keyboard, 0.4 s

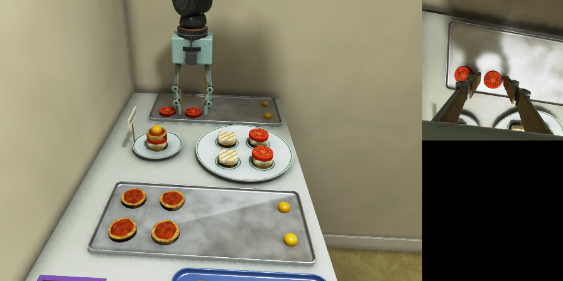R -47 491 944, 0 100 0, 100 0 -1, 72. Camera 521, 2 55 83, 100 -3 0

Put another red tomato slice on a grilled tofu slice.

> s1 x13
